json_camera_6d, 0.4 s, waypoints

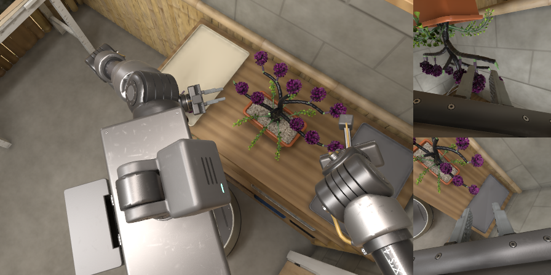R 336 32 696, 41 -15 90, 84 -32 -44, 36. L 56 -167 1141, 97 -23 2, -23 -97 -7, 27. Base. Camera 1983, -4 -28 -96
{"right": {"position": [0.336, 0.032, 0.696], "rotation": [-0.354, -0.935, 0.005, 0.840, -0.320, -0.437], "gripper": 0.036}, "left": {"position": [0.056, -0.167, 1.141], "rotation": [-0.035, -0.062, 0.997, -0.231, -0.970, -0.068], "gripper": 0.027}, "base": [0.000, 0.000, 0.000]}

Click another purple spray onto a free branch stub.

{"right": {"position": [0.336, 0.032, 0.697], "rotation": [-0.354, -0.935, 0.005, 0.840, -0.321, -0.437], "gripper": 0.036}, "left": {"position": [0.035, -0.176, 1.161], "rotation": [-0.059, -0.287, 0.956, 0.019, -0.958, -0.286], "gripper": 0.027}, "base": [0.000, 0.000, 0.000]}
